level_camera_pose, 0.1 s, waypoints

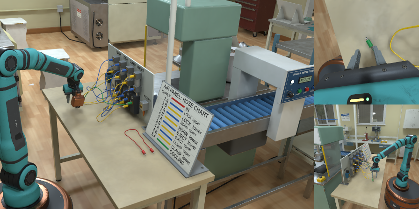R -473 935 1916, -18 94 28, 86 1 51, 39. Camera 984, 2 44 90, 100 -5 0
R382734729482594528586501551039

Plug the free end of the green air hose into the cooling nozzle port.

R383740734492598516589500546039
